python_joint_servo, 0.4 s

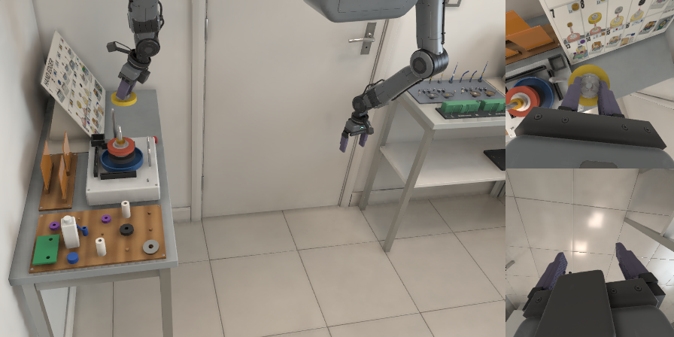R joints -22 11 -9 68 -8 -44 12, 170 -270 669, 0 0 -100, 11 -99 0, 94. L joints 7 104 -72 110 -10 -26 -37, 241 641 1011, 28 34 -90, 77 -64 0, 33. Torso joints 636. Base. Camera -1148 839 1777, 71 -35 -61, -38 -92 8
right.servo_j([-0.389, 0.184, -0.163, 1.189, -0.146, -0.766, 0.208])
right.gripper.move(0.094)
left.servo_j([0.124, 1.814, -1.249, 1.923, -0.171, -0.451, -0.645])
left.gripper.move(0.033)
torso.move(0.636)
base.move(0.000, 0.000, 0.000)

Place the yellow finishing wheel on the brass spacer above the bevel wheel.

right.servo_j([-0.390, 0.184, -0.164, 1.192, -0.145, -0.768, 0.209])
left.servo_j([0.048, 2.003, -1.529, 2.001, 0.209, -0.346, -0.728])
left.gripper.move(0.000)
